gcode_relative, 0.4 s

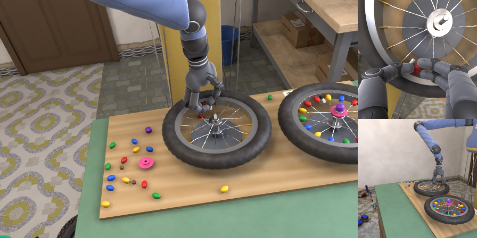R 548 -115 80, 0 8 -100, 39 -92 -7, 10, tips 0 -19 159, 15 9 158, -15 18 161. Camera 1359 -313 789, -74 9 -67, 22 97 -11

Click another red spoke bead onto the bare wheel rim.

G91 G1 X0.3 Y-0.2 Z1.1 A-0.2 B-0.1 C-0.3 S17.6
M100 (thumb) 0.0 -2.4 -0.2
M100 (index) 0.0 2.1 0.3
M100 (middle) 0.0 -1.5 -0.1
